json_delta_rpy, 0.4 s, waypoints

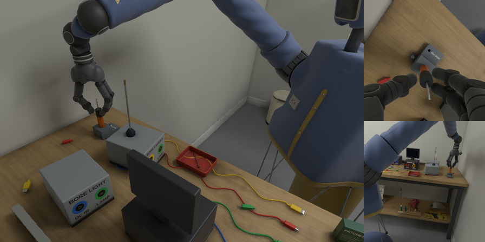R 922 -89 124, -6 1 -100, -99 14 6, 25, tips 0 -24 177, 15 23 178, -15 23 178. Base. Camera 715 666 552, -13 -83 -55, -99 13 3

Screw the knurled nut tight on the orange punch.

{"arm": {"position": {"x": -1.4, "y": 2.6, "z": -0.1}, "rotation": {"roll": 0.2, "pitch": 0.1, "yaw": 41.8}, "thumb": {"thumb_x": 0.0, "thumb_y": 0.5, "thumb_z": -0.1}, "index": {"index_x": 0.0, "index_y": 0.7, "index_z": -0.1}, "middle": {"middle_x": 0.0, "middle_y": -0.4, "middle_z": 0.0}}, "base": {"forward": 0.0, "left": 0.1, "turn_left": 0.0}}
